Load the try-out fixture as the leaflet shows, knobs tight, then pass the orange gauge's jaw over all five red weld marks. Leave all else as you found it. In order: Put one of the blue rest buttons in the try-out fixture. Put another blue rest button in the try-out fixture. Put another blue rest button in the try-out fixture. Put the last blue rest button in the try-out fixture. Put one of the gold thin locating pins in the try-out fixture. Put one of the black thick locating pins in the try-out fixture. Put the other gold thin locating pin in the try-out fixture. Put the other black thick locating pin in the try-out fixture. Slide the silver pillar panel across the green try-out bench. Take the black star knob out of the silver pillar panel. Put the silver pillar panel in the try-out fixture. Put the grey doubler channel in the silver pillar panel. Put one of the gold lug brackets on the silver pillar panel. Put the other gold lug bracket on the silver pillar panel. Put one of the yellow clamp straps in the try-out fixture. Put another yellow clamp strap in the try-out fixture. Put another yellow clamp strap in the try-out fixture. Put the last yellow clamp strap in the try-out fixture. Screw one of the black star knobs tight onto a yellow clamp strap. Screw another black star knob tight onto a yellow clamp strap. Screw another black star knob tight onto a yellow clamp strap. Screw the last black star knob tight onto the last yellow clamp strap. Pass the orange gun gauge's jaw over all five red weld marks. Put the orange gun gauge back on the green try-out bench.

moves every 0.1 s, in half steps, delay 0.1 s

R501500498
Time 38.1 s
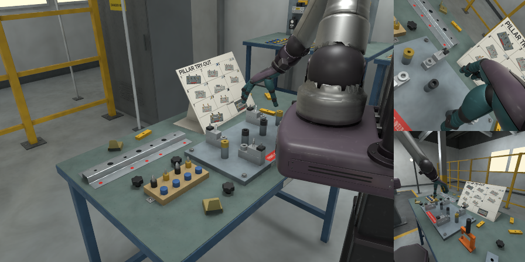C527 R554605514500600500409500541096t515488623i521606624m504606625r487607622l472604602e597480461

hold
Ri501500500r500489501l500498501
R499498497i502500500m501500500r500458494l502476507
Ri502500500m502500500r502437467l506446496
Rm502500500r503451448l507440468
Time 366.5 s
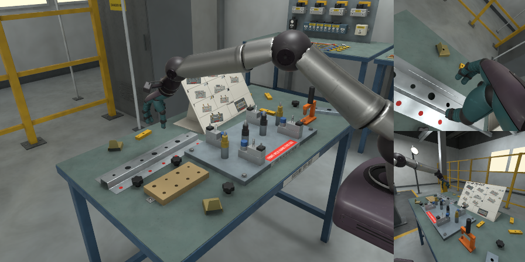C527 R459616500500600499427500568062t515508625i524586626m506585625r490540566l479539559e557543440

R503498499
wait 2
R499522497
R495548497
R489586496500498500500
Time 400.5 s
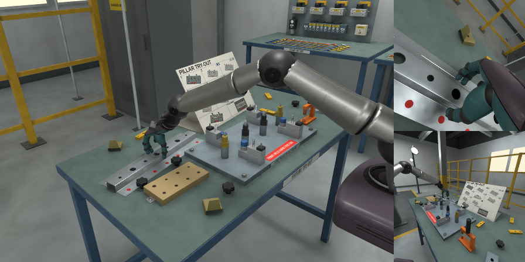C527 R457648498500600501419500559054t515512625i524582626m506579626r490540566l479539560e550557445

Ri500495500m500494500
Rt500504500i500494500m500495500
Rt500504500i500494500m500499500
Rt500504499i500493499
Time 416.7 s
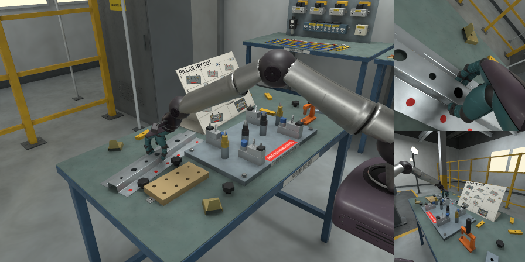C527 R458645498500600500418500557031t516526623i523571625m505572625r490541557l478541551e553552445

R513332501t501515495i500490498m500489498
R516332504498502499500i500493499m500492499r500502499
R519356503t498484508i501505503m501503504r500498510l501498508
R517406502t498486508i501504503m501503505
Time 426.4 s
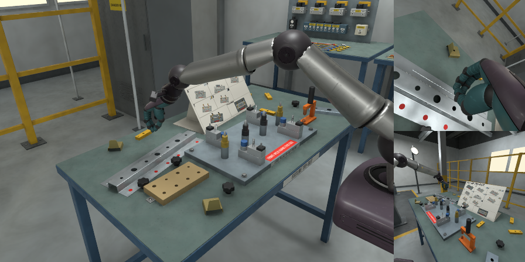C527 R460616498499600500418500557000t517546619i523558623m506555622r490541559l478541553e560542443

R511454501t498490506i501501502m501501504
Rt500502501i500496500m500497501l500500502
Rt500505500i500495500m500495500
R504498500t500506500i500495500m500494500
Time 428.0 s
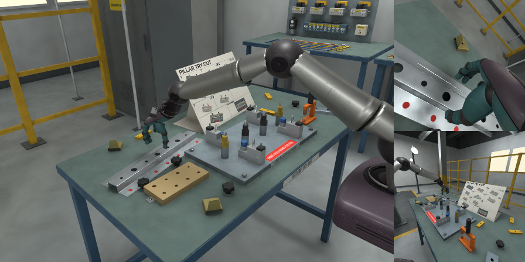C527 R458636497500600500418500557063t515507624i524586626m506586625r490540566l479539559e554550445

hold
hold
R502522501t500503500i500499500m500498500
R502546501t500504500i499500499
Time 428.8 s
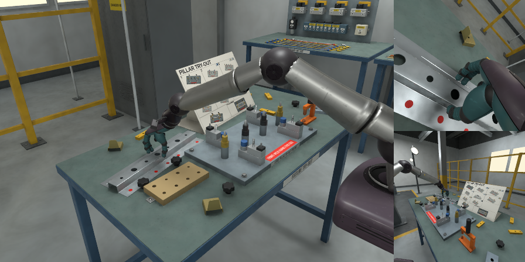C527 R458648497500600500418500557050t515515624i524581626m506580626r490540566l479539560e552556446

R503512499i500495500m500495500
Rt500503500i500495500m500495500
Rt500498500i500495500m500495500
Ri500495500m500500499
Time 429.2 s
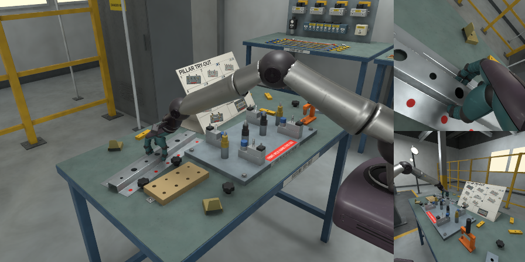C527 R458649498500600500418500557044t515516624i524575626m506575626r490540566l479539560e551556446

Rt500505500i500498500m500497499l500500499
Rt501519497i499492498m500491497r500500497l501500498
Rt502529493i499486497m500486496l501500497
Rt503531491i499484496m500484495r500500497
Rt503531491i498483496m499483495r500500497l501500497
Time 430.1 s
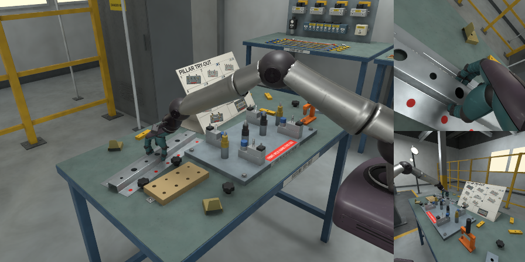C527 R458649497500600500418500557040t515519624i524574625m506574625r491540559l479539554e551556446

R504496500r500501497l500501498
R504488500
R504464500
R504432500r499501499l500501499
R504382500
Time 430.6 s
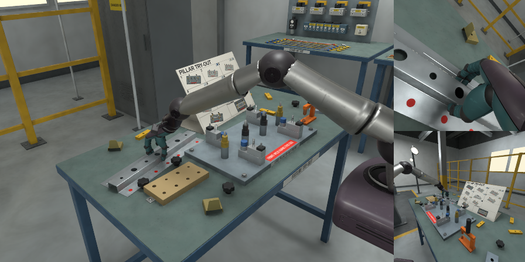C527 R458649497501600500418501557040t515520624i524575625m506575626r491541557l479540552e552555445

R508340502
R513332501t501517494i499490498m500489497r500501499l500501499
R516332504i500493499m500493499
R519356503t497484508i502505503m501504505r500498510l501498508
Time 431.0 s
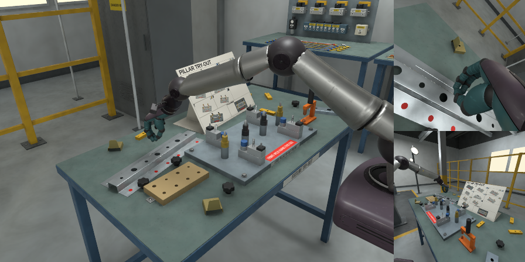C527 R459625498500600500418500557000t517549616i522558622m505556620r490542556l478541551e558544443

R517404502t498486508i501504503m501504505r500498510
Rt498490506i501502502m501502504
Rt500501502i500498501m500497501l500500502
Rt500505500i500495500m500495500
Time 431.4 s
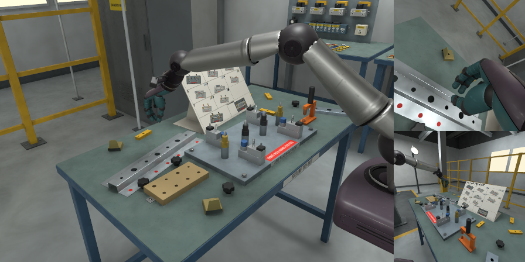C527 R461610498500600500418500557008t515536624i524561625m507558625r490540566l479539559e561540442

Rt500506500i500495500m500495500
R503506499t500491500i500506500m500509500
R501530498t500477500i499515500m500523500
R496564498t501472500i500522500m500529500
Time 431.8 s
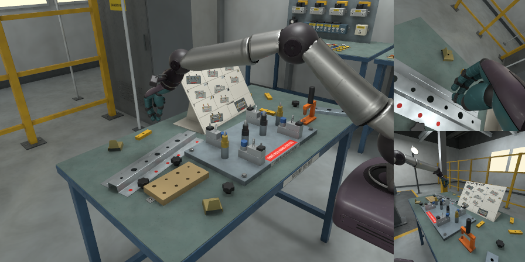C527 R461611498500600500418500557010t515536625i524561625m507560625r490540566l479539560e561540443

R492602498t500477499i500520500m500521500
R489624496i500515500m500511500
R490622497
R493600496i500503500
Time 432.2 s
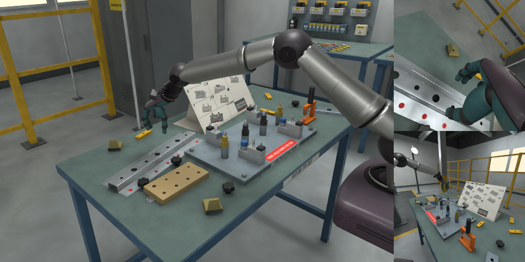C527 R459626498500600500418500557061t515509624i523585626m507585626r490540566l479539560e556547444

R497562496
hold
hold
hold
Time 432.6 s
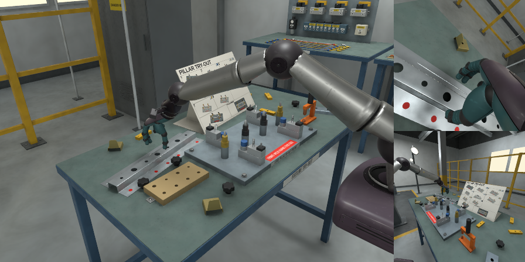C527 R458637497500600500418500557063t515508624i523586626m507586626r490540566l479539560e554550444

hold
R502524501t500503501i500499500m500497500
R502548501t500505501m500498500
R504566502t500510500i500497500m500496499r500500498l500500498
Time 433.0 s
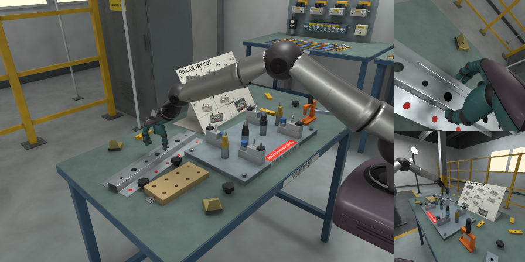C527 R458640497500600500418500557060t515510625i523586626m507584626r490540566l479539560e553552445

R502568501t500504500i500496500m500495500r500500501l501500500
R502550501t500503500i500496500m500495500r500500501l500500501
R503532499t500503500i500495500m500495500r500500501l500500501
Ri500496500m500495500
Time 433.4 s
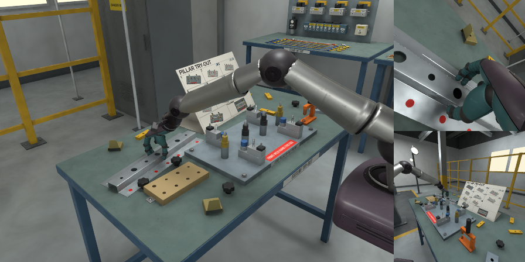C527 R458649498500600500418500557049t515516625i523581626m507578625r490540566l479539560e551556446

Rt500504500i500495500m500495500
Rt500499500i500495500m500495500
Rt500498500i500494500m499500500
Ri500497500m500501500
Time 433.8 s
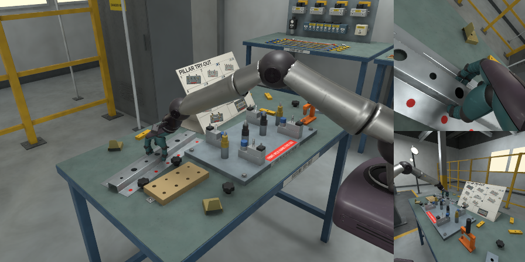C527 R458649498500600500418500557045t515516625i524575626m506576626r490540566l479539560e551556446

Rt501513498i500494499m500494498r500500499l500500499
Rt502525494i499489497m500488496r500500497l501500497
Rt503532491i498484496m499484495
Rr500500497l501501497
Rt502531491i499483496m499483495r500500497
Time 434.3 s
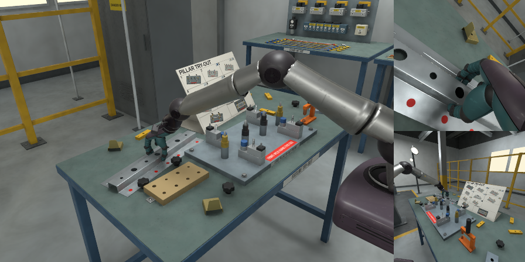C527 R458650497500600500418500557040t515519624i523574625m506575625r490540563l479539557e551556446

Ri499483496r500500497l500500498
Rr500500497l500500498
hold
R504494500t503531491m500484495r500501497l500501498
R504488500
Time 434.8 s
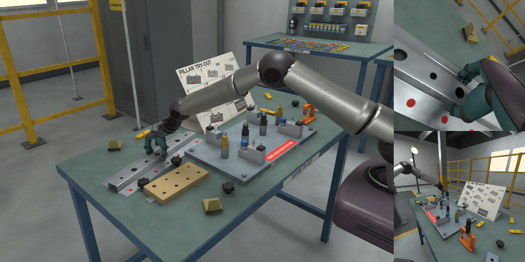C527 R458649497500600500418500557040t515519624i524574625m506574625r490540559l479540554e551556446

R504464500
R504430500r500501498l500501498
R504382500
R508340502
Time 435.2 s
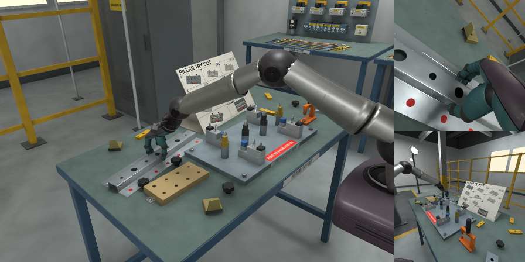C527 R458645498500600500418500557033t515524624i524572625m506572625r490541557l478541552e553552445

R513332501t501516494i499490498m500489497r499502499
R516332504t500507498i500493499m500493499
R519356506t498484508i501505503m500504505r500498510l501497509
R516406504t498485508i501504503m500504505
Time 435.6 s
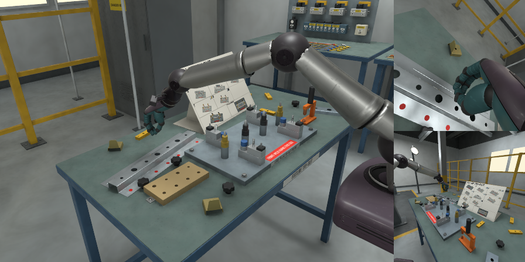C527 R459619498500600500418499557000t517548617i523557623m506555620r490543556l478541551e560542443

R512454502t498490506i501502503m500502504
Rt499501502i501498501m500497501
Rt500505500i500495500m500495500
Rt500506500i500494500m500495500
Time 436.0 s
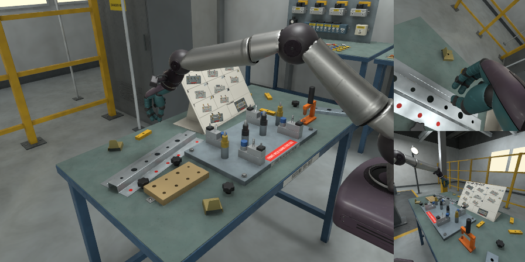C527 R461610498500600500418500557006t515537625i524560626m506557625r490540566l479539560e561540443

Rt500502500i500498500m501500500
R501518498t500483500i500513500m500516500
R498544499t500472500i500525500m500522500
R493584496t500471500m500525500
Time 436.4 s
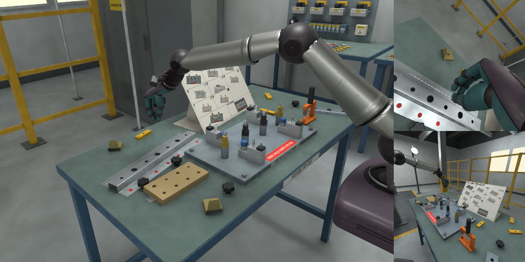C527 R461611498500600500418500557017t515532625i524564626m506564625r490540566l479539560e561540443

R490616497t500481499i500517499m500518500
R489626494
R491616495
R494580494
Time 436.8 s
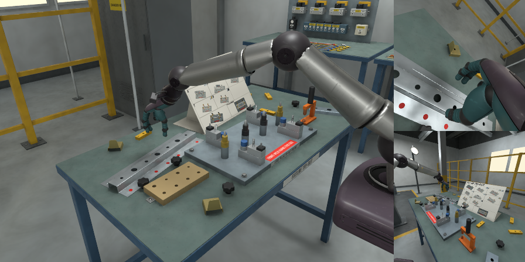C527 R459629498500600500418500557062t515508624i524585625m506586625r490540566l479539560e556548444

R497544496
hold
hold
hold
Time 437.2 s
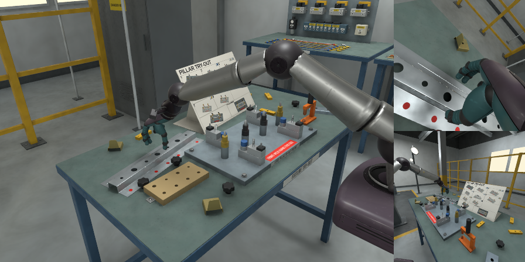C527 R458637497500600500418500557064t515507624i524586625m506586625r490540566l479539560e554550444

hold
R504522502t500503500i500498500m500499500
R504546502t500508500i499496500m500497499r500500499l500501499
R504566502t500503500i500497500m500497500r500500501l500501500
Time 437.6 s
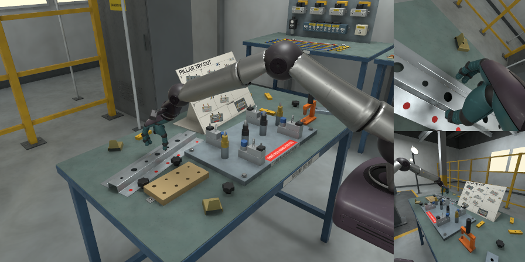C527 R458639497500600500418500557059t515510624i524584625m506585625r490540566l479539560e553551445

R502568501t500506500i500497500m500497500r500500499l500500499
R503552499i500495500m500496500r500500501l500500501
R503532499t500504500i500495500m500495500
Rt500504500i500495500m500495500
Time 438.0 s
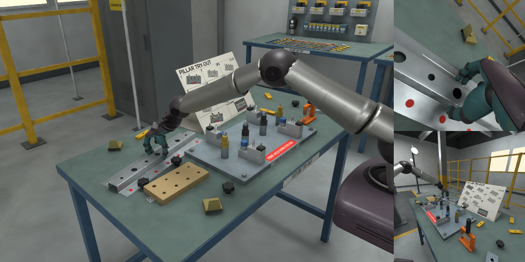C527 R458649497500600500418500557049t515516624i524579625m506580625r490540566l479539560e551556446

Ri500495500m500495500
Rt500504500i500496500m500495500
Rt500498500i500501500m500495500
Rt500507499i500497500m500497499r500500499l500500499
Rt501520496i499491498m500492497r500500497l500500497
Rt502531492i498485497m499487496l501500497
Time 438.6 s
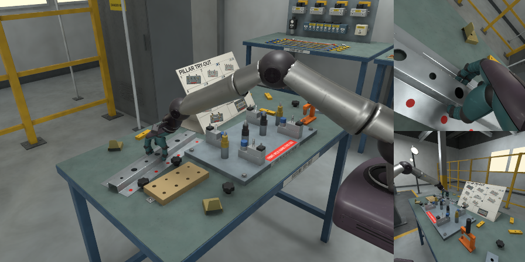C527 R458649498500600500418500557042t515518624i524575625m506575625r490540566l478539560e551556446

Rt503530492i498485497m499486496r500500497
Rt503531491i499484497m499485496r500500497l501501497
Rr500500497
Rr500500497l500500498
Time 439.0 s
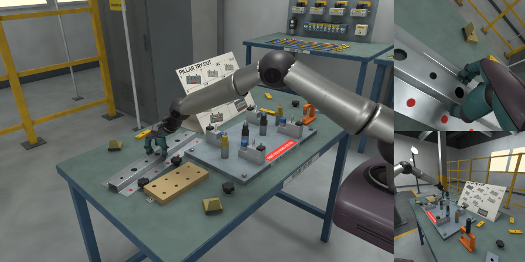C527 R458649497500600500418500557040t515520624i524575625m506575625r490540562l479540556e551556446

Rm500485495r500500497l500500498
hold
R503496499r500501497l500501498
R503488499
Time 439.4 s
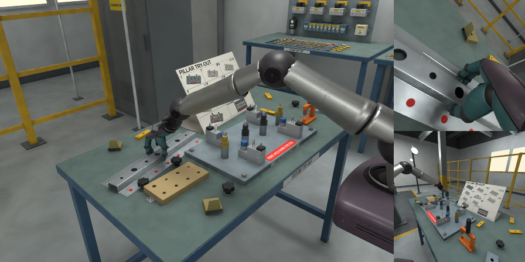C527 R458649497500600500418500557040t515520624i524574625m506575625r490540559l479540553e551556446

R503464499
R504432500r499501499l500501499
R504382500
R508342502
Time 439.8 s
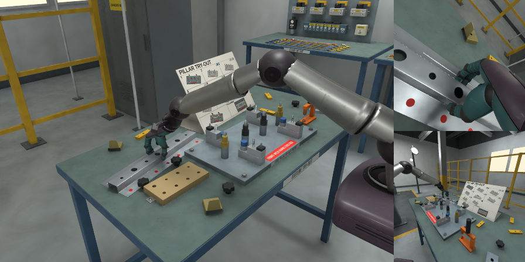C527 R458645498500600500418500557032t515525623i524571625m506572624r490541557l478541552e553552445

R515334501t501516494i499489497m500490498r500502499l500500499
R518332505t500507499i499492499m500492500
R520354504t497483509i501504503m500504505r500498510l501497508
R517404502t498485508i501503503m500503505
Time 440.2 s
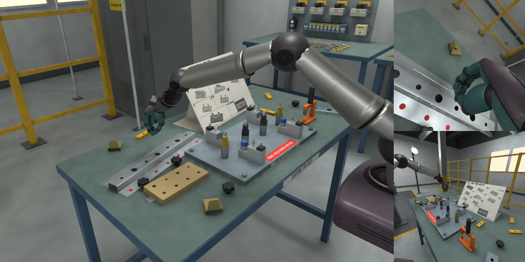C527 R459619498500600500418499557000t517549617i523558623m506556621r490543556l478541551e560542443

Rt498490506i501501502m500501503
Rt500501502i500497501m500496501
Rt500505500i500495500m500495500
Rt500502500i500498500m501500500
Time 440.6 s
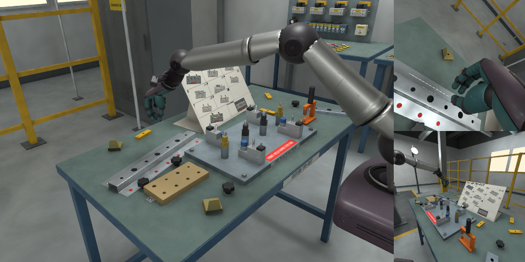C527 R461610498500600500418500557005t515538625i524559626m506557626r490540566l479539559e561540443

R501518498t500484500i500513500m500515500
R498546499t500473500i500522500m500523500
R493586496t500471500i500526500m500526500
R489616496t500482499
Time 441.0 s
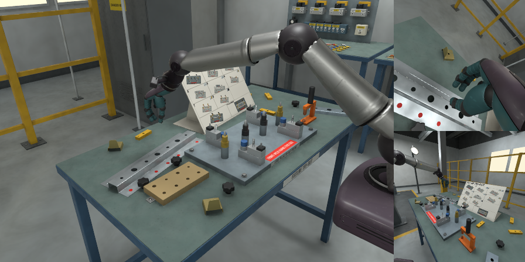C527 R460614498500600500418500557038t515520625i524574626m506574626r490540566l479539559e560542443

R489624496
R491614495
R495580497
R499546497
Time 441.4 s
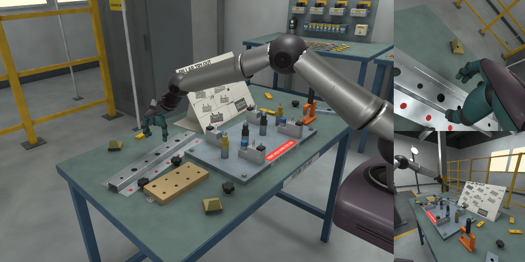C527 R458633498500600500418500557063t515508624i524586626m507586625r490540566l479539559e555549444

hold
hold
hold
hold
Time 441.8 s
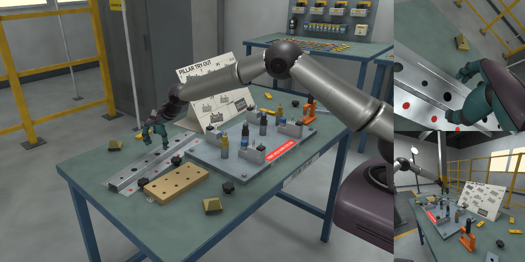C527 R458637497500600500418500557063t515508624i524586626m507586625r490540566l479539559e554550444

R502522501t500502501i500501500m500499500
R500544500500498500500t500507500i500498499m500497499r500500499
R502564501t500503500i500497500m500497500r500501500
R503566499t500506500i500498500m500497500r500500499
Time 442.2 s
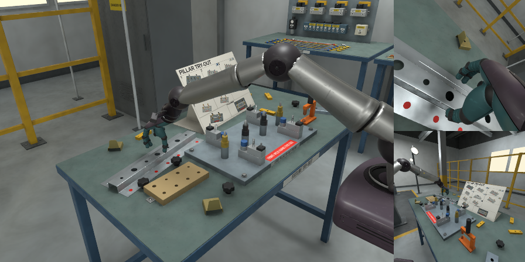C527 R458642497500600500417500556057t515512624i524584625m507584625r490540566l479539559e553553445

R503550499i500495500m500496500r500500501
R503532499t500504500m500495500
Rt500503500i500495500m500495500
Rt500504500i500495500m500495500
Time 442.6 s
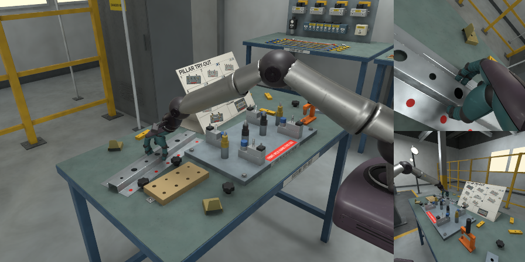C527 R458649497500600500417500556048t515516625i524579625m506578625r490540567l479539559e551556446

Ri500495500m500495500
Rt500499500i500495500m500495500
Ri500498500m500501500
Rt501513498i499495499m500495498r500500498l500500499
Rt502525495i499489498m499489497r500500497l500500498
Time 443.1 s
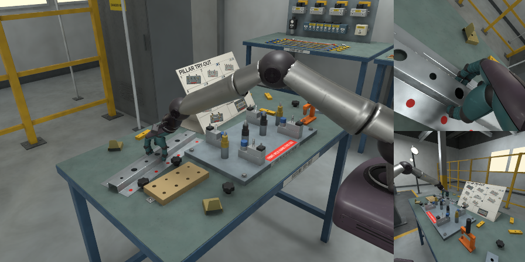C527 R458649497500600500417500556043t515517625i524575625m507575625r490540566l479539559e551557446

Rt502532491i499485497m499485496l501500497
Ri499484496m499485495r500500497
Rt503531491i498483496m500484495r500500497l501501497
Rr500500497
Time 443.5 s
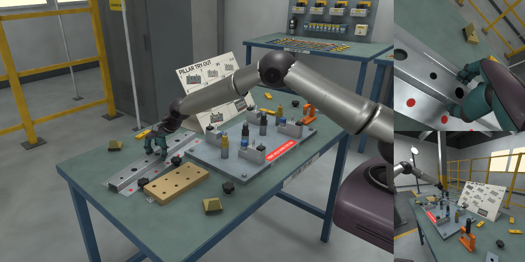C527 R458649497500600500417500556040t515519624i524574625m506574625r490540562l479539556e551556446

Rr500500497l500500498
Rr500501497l500500498
R503494499
R503488499
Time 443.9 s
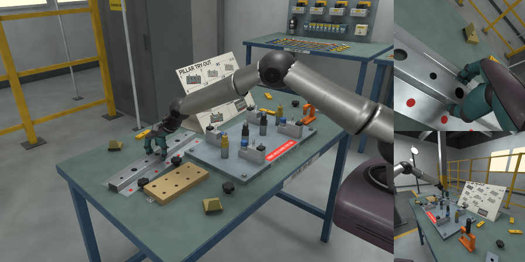C527 R458649497500600500417500556040t515519624i523574625m507574625r490541559l479540553e551556446

R503462499r500501498l500501499
R504430500
R504382500
R508344502t502531491r500501499l500501499
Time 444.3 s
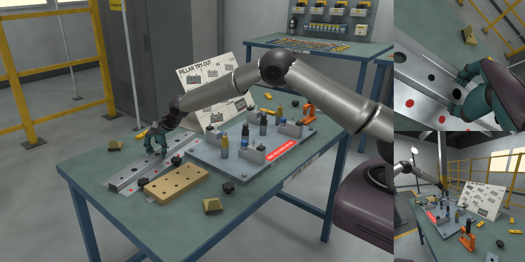C527 R458641498500600500417500556009t517539620i522562623m506563622r490541557l478541552e553552445

R515336501t501516494i500491498m499491498
R518332505t500507498i500493499m500493499r500501499l500501499
R520356504498502499500t498485508i502505503m500504505r500498509l501498508
R517406502t498486508i501503503m501504505
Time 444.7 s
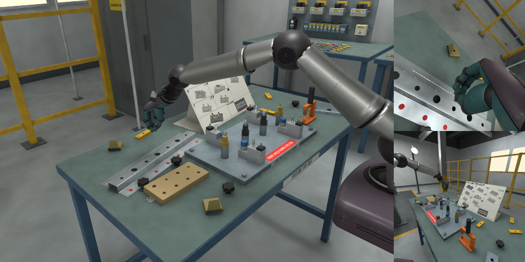C527 R460616498500600500417500556000t517547619i523558623m506556622r490541558l478541553e560542443

Rt498490506i501502503m500502504
R506486501500500500500t499501502i500498501m500497501
Rt500505500i500495500m500495500
Rt500506500i500493500m500495500
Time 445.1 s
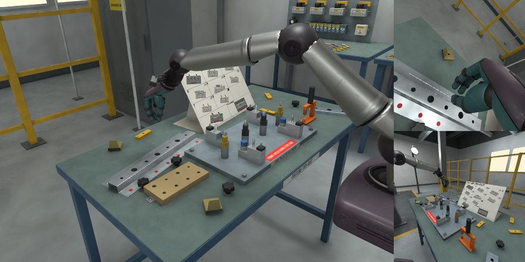C527 R461610498500600500418500557004t515539625i524559626m506557625r490540566l479539559e561540443

Ri500494500m500495500
R503506499t500490500i500506500m500508500
R499530497t500477500i500516500m500519500
R496564498t500467500i501528500m500532500
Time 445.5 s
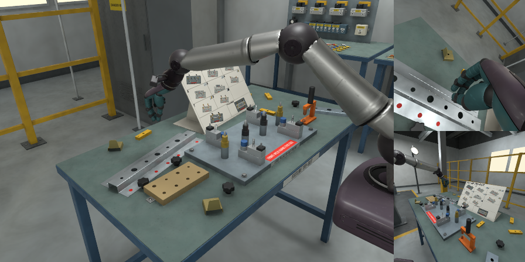C527 R461611498500600500418500557015t515532625i524562626m506562625r490540566l479539559e561540443

R493602496t500475499i500521500m500524500
R490624497i500515499
R491622495
R493600496
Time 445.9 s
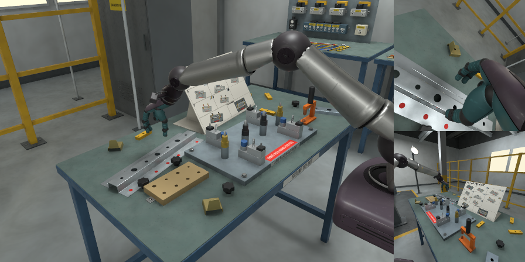C527 R459629498500600500418500557063t515508624i524585625m506586626r490540566l479539559e556547444

R497562496
hold
hold
hold
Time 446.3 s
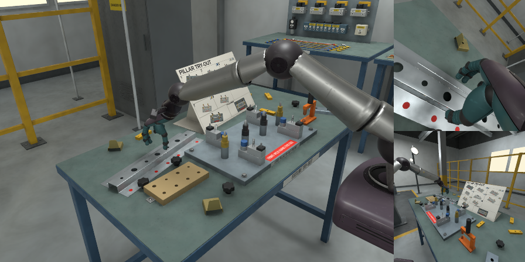C527 R458637497500600500418500557064t515507624i524586625m506586626r490540566l479539559e554550445

hold
R500522500t500503500i499499500m500499499
R500546500t500508500i499497500m500497499r500500499
R500566500t500503500i500497500m500497500r500500501
R502568501t500506500i500497500m500497500r499500500
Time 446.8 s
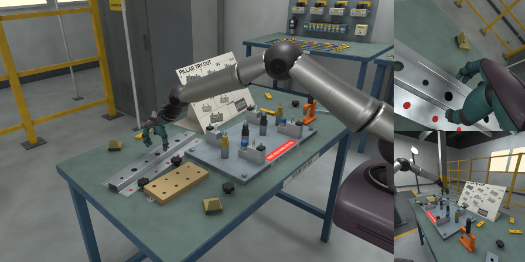C527 R458641497500600500418500557057t515512624i523584625m506584625r490540565l479539559e553553445

R502550501i500495500m500496500r500500501
R503532499t500504500i500495500m500495500
Rt500504500i500495500m500496500
R503504499i500495500m500496500
